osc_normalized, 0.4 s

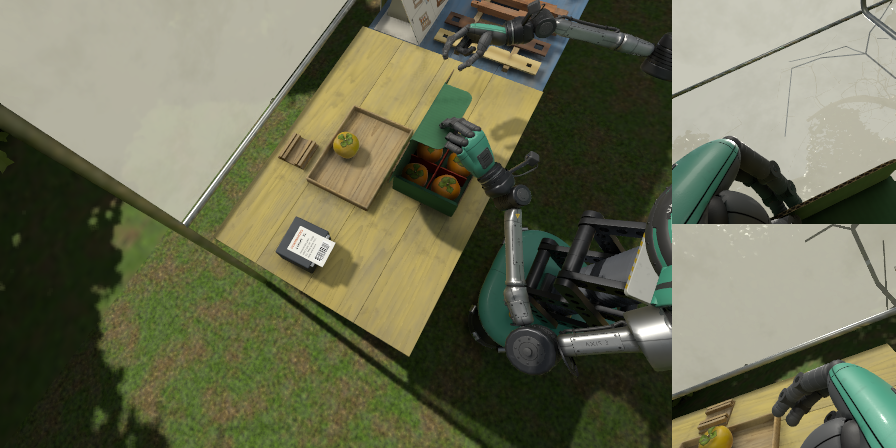R 682 -222 1020, 32 84 -44, 94 -32 8, 40, tips 15 19 124, 24 74 126, 6 74 125, -10 40 66, -21 39 59. L 602 22 1076, 91 -31 -27, -28 0 -96, 0, tips 15 -41 124, 24 -55 125, 7 -56 126, -10 -42 56, -22 -42 51. Base. Camera 520 545 1809, 25 -24 -94, -86 -50 -10

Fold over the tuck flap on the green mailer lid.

[0.000, 0.000, 0.000, 0.000, 0.000, 0.000, 0.16, 0.000, 0.000, 0.000, 0.000, 0.000, 0.000, 0.000, 0.000, 0.000, 0.000, 0.000, 0.000, 0.000, 0.000, 0.000, 0.064, -0.003, -0.148, 0.009, -0.337, 0.002, 1.00, 0.000, 0.000, 0.000, 0.003, -0.010, 0.009, 0.000, 0.000, 0.000, 0.000, 0.000, 0.000, 0.000, 0.000, 0.000, 0.000, 0.000, 0.000]
